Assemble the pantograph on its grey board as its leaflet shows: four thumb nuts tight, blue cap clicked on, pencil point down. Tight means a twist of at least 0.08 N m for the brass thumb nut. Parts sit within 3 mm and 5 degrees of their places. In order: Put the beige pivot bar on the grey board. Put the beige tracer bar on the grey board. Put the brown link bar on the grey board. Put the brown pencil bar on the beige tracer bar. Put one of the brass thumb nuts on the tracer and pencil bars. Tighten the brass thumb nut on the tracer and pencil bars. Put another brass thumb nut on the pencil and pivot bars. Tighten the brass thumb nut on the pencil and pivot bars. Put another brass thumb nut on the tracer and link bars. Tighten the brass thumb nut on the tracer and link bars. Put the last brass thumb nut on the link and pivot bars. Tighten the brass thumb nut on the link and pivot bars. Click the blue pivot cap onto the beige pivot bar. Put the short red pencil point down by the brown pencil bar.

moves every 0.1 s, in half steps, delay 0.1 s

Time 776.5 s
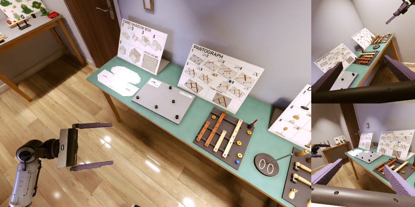C556 R569636239459518589587537532128e564667127 L451639298597519515509532406128e365671231

hold
R500496500 L500496500
R500484500e500484500 L500484500e500484500
R500468500e498466501 L500468500e502468499
R500458500e500458500 L500456500e500456500
R500450500e506456500 L500450500e496454506
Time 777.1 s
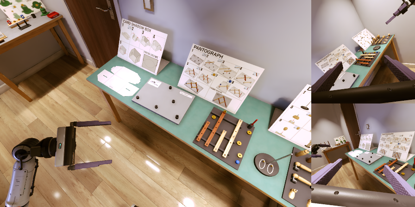C556 R569630239459518589587537532128e564661127 L451632298597519515509532406128e365665232

R500452500e506458500 L500454500e497458505
R500458500e502460499 L500458500e501460502
R500460500e500460500 L500460500e500460500
R500462500e498462501 L500462500e501462497
R500464500e498462501 L500462500e501462497
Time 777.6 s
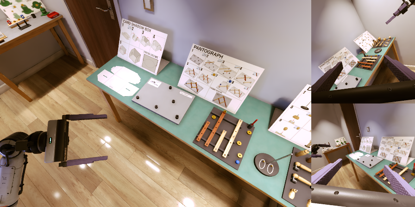C556 R569617239459519589587537532128e565649127 L451620298597519515509532406128e365654232

R500462500e498462501 L500462500e500460500
R500466500e496462499 L500466500e501462497
R500478500e491470499 L500478500e504472492
hold
hold
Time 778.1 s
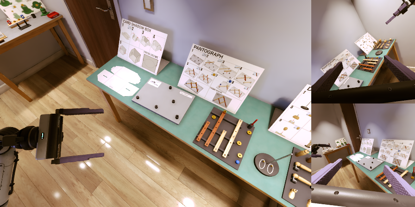C556 R569610239459518589587537532128e564641127 L451613297597519515509532406128e365646231

hold
hold
hold
R502496508501498504460
R507492517504498507460
R513486534508498512460
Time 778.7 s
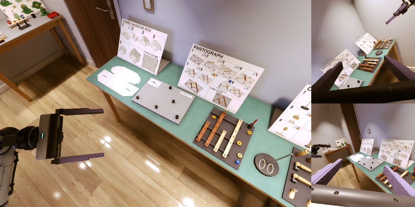C556 R569610240458517589586539533128e566641128 L451613298597519515509532406128e365646231

R516480550511498515500
R522480569514500519460
R527480584516504522460
R526486595514508523460
R523492598511512520460
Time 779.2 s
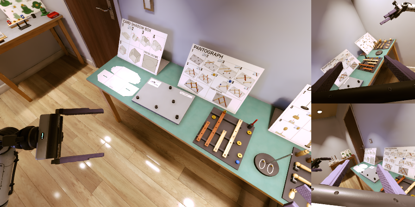C556 R575605258456498590578549539063e578643140 L451613298597519515509532406128e365646231

R521498598507516515480
R523502598506518511500
R522510596502520508500e555466541
R523516591497522505500e564444536
R521516571494520502500
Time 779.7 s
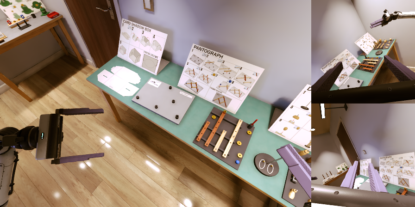C556 R580605283468489594577556532032e590639150 L451613298597519515509532406128e365645231

R516514550496514499500
R515514539496512499500
R511514541496512499500 L500500500
R508512537496510499500
R515514527496510499500
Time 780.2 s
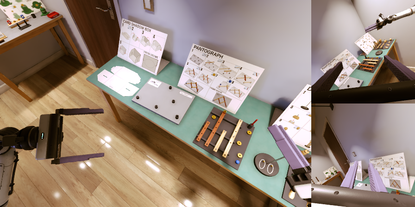C556 R584609299481493598580557519032e605619158 L451613298597519515509532406128e365646231

R519516521493510498500
R516518522493508498500
R512518525493508498500
R510518526494508500500
R514522531493510498500
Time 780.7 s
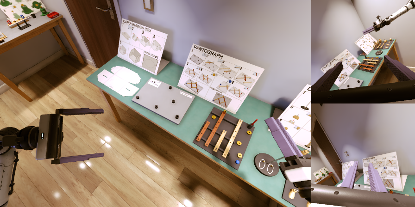C556 R588614306490499599582557509032e610607166 L451613298597519515509532406128e365646231

R523542547486514496500e505510549
R530558560479518494500
R531574564474520491500
R530584562470522491500
R527594557465522490500
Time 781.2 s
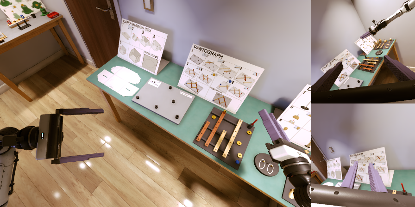C556 R595626320505514599584553489032e611608181 L451613298597519515509532406128e365645231

R525600553463520489500
R521606546460518487500
R517606539458518486500
R516600531457516482500
R516594522458516480500
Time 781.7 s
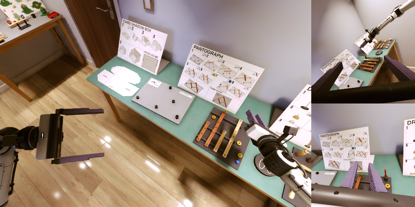C556 R601655334525545585584533457032e607609206 L451613298597519515509532406128e365645231

R517580513462514481500
R515568508469512483500
R511566503479508488500
R506568500489506493500
R504564499494504496500
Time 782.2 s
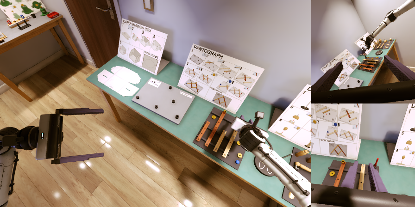C556 R606676338543564564581503442032e596611226 L451613298597519515509532406128e365645231

R500556500
R500540500
R499526498
R498512501
hold
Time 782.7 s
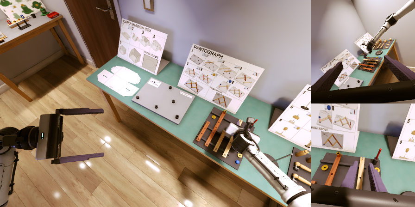C556 R606690338546564561580500441032e591617229 L451613298597519515509532406128e365645231

hold
hold
R503508503
R507518508
R509530514
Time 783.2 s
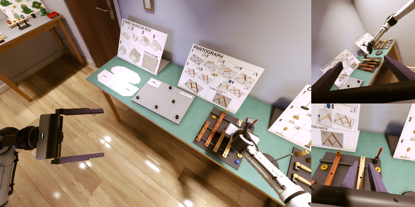C556 R607692338546564561580500441032e591618229 L451613298597519515509532406128e365645231

R512536519
R509532514
R505524509503500501500
R501520504
R502518499500500500468
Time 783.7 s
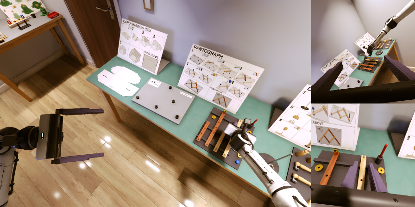C556 R609700342545564562580501441032e584623233 L451613298597519515509532406128e365645231

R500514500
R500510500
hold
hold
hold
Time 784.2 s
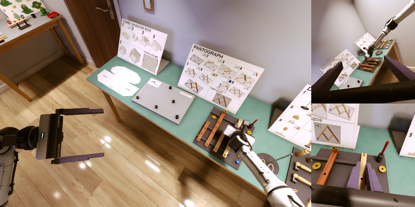C556 R609703342545564562580500441017e583625234 L451613298597519515509532406128e365645231

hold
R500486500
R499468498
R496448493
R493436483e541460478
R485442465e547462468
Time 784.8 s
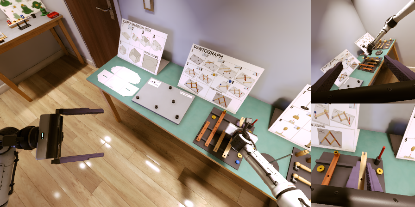C556 R608692340545564562581500441018e589619230 L451613298597519515509532406128e365646231

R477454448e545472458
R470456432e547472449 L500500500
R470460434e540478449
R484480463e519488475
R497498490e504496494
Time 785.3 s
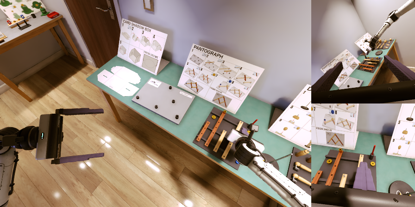C556 R602681326545564562581501441000e599613220 L451613297597519515509532406128e365646231

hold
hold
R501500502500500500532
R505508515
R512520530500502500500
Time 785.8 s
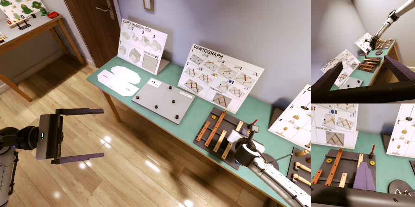C556 R602682327545564562581500441000e599613220 L451613298597519515509532406128e365646231

R517530541500504500500
R518536544500504500500
R512530530
R504520511
R501510502
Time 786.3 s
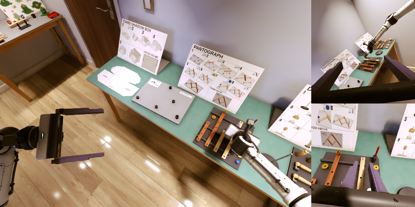C556 R606689336547564561579500439032e593617228 L451613298597519515509532406128e365646231

hold
hold
R503510503
R506520506
R511530513
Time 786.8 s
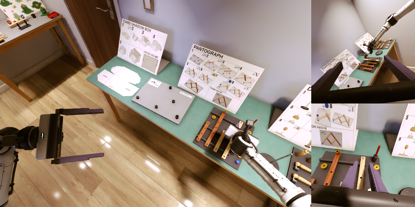C556 R607693336547564561579500439032e591619229 L451613298597519515509532406128e365646231

R512536519
R511534513
R506524506
R503518503
R500518500500500500468
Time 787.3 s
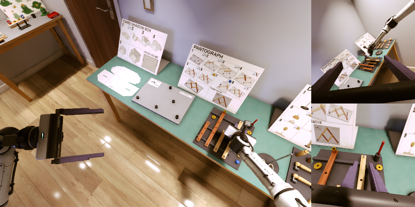C556 R609700339547564561579500439032e586623232 L451613298597519515509532406128e365646231

R500516500
R500510500
R500504500
hold
hold
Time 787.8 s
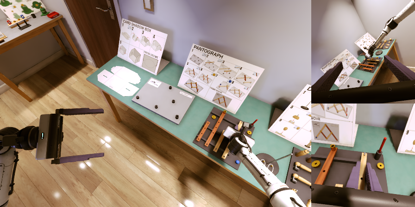C556 R609703339547564561579500439017e584624232 L451613298597519515509532406128e365646231

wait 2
R500486500
R499468498
R498448492
R493436483
R485442467
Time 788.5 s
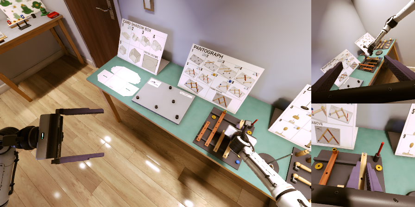C556 R608696339547564561579500439017e588621231 L451613298597519515509532406128e365646231

R477454448
R470454432e544468454
R464450419e543466451
R462448414e539476444
R462448415e532478448
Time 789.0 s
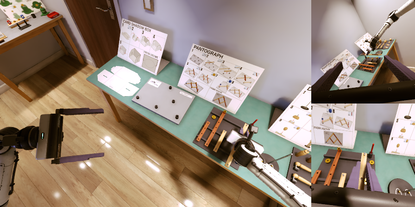C556 R601681323547564561579500439017e601612218 L451613298597519515509532406128e365646231

R468456426
R472466440
R481476460
R490486476
R496494489
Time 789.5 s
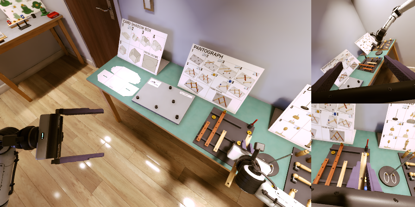C556 R593670304547564561579500439017e607608207 L451613298597519515509532406128e365646231

hold
hold
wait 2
B500500502
B501500510
B503500520
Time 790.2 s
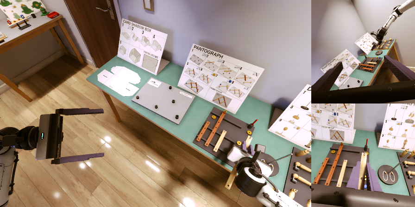C556 R592669303547564561579500439017e607607206 L451613298597519515509532406128e365646231

R498500501 B504500531
R499500503 L498502501 B505500541
B506500550
R498500501 B508501557
R498500501 B509501563
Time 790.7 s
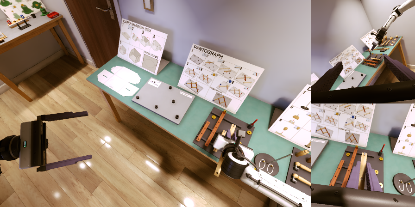C556 R577669320538564566587500450017e605607226 L438613296594519528521532408128e362646218

L498500501 B509500569
R498500501 B509500573
B509501576
B510501577
B510501577
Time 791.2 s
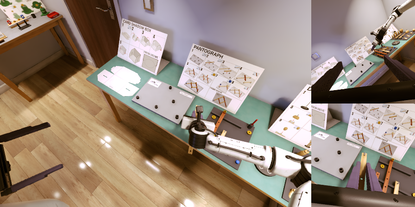C556 R539669348519564574597500475017e591607265 L412613287583519552545532417128e360646192

B509501575
B509501571
B508500566
B508500560
B507500554
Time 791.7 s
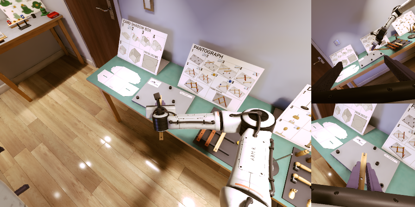C556 R490669366496564576600500506017e562607305 L387613269563519575569532434128e367646161

R502498499 B506500545
B504500536
L503500501 B503500526
R502500499 B502500516
R503500501 L501500502 B502500506
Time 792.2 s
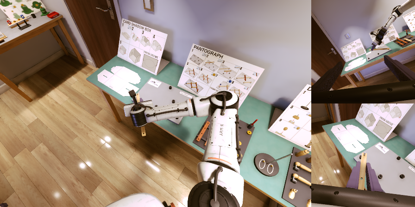C556 R465669369485564575598500520017e548607318 L378613258552519584577532445128e373646150

B506500500
B515500499
L499500503 B527500500
R499504503 B537500501
B545500501
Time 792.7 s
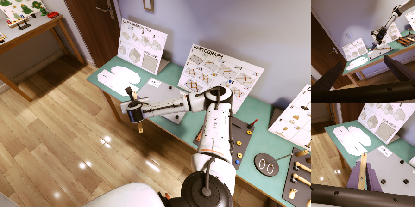C556 R462669375484564575598500521017e546607323 L375613263551519584578532445128e370646155

B552500500
B558500500
B562500500
B564500501
B565501501
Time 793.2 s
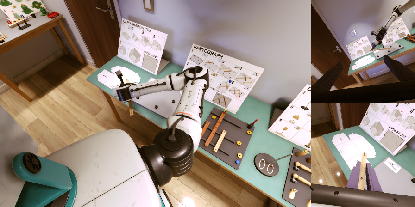C556 R448669401484564575598500521017e531607350 L361613290551519584578532445128e356646182

B564500500
B562500500
B558500500
B552500500
B545500500
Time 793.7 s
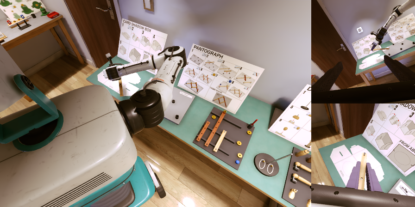C556 R431669432484564575598500521017e514607381 L344613321551519584578532445128e339646213

B536500500
B527500500
B517500501
B507500500
B501500495
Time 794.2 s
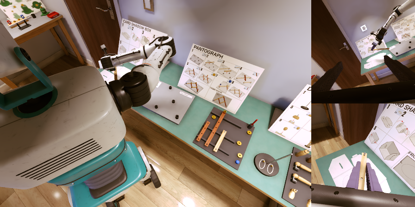C556 R421669449484564575598500521017e505607398 L334613338551519584578532445128e330646229

B500500486
B500500475
L501502504 B500500464
R502500499 B500500454
R504500499 B501500446
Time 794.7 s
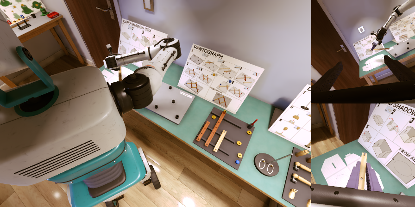C556 R433669449489564576599500514017e513607392 L339613344557519580574532440128e326646236

R502500499500502500500 B501500439
L501500502 B500500433
R502500499 B500500428
B500500425
B500500424
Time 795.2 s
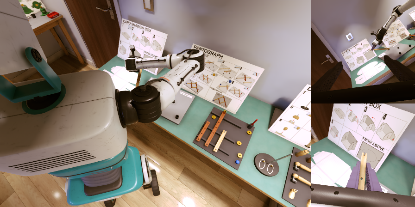C556 R473669443509564576599500488017e536607368 L356613365575519564557532424128e317646264

B500500424
B500500426
B500500429
L500500500500500500500 B500500433
B500500439
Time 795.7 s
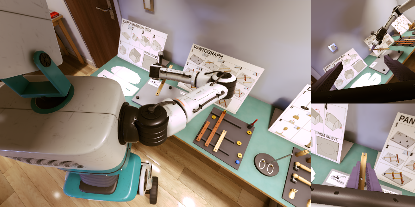C556 R517669424530564571592500460017e555607334 L382613383590519539532532411128e315646297

B500500447
R499500503 L498500501 B500500456
B500500465
L497500499 B500500475
R498500501 B500500486
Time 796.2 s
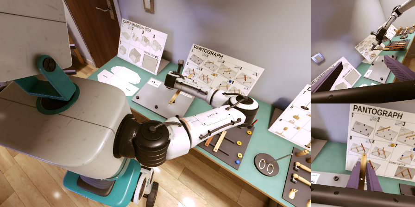C556 R543669404544564563582500442017e563607307 L402613391596519520513532406128e320646321

L497500499
R498500501
hold
hold
hold
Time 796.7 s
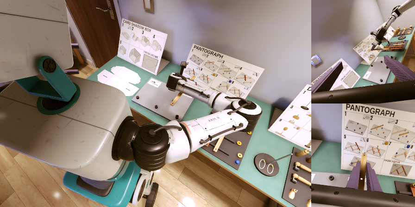C556 R544669403545564562581500441017e563608307 L403613391596519519512532406128e320646322

R492504502500504500500
R481510506500508500500
R466520513500516500500
R454530519500522500500
R437538526500530500500
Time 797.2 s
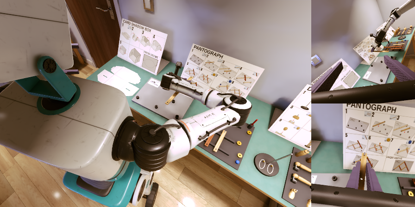C556 R539673405550564558575500434017e559610313 L404613391596519519512532406128e320646322

R423544529500536500500
R417548529499538498500
R417548529500538500500
R421544527501534502500
R430538523500528500500
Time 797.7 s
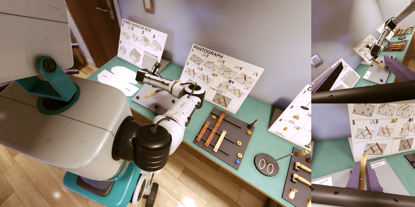C556 R515687413568564534545500411017e524626341 L403613392596519519512532406128e320646322

R447532517500522500500
R464528513503514501500
R482526508503506501500
R492524502
R498512501500500500500
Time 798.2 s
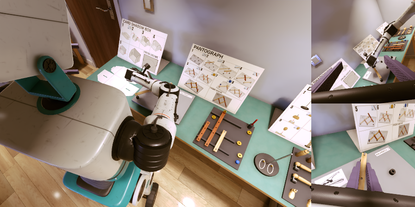C556 R507694416572564525533500406017e507629346 L403613392596519519512532406128e320646322

hold
R501500502
hold
hold
R501504502
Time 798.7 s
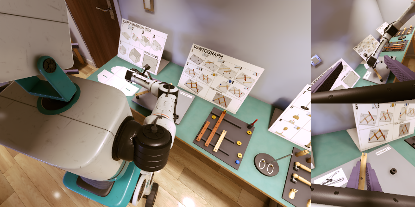C556 R507695416572564525533500406017e506630346 L403613392596519519512532406128e320646322

R501508502
R501508502
R500508500
R500510500
R500514500
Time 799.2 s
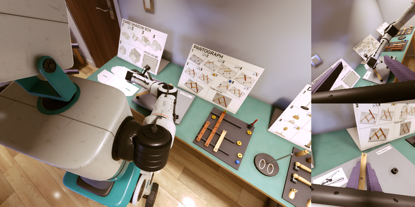C556 R507697417572564525533500406017e505631345 L403613392596519519512532406128e320646322

R500516500
R500516500
R500512500
R500508500
R500504500
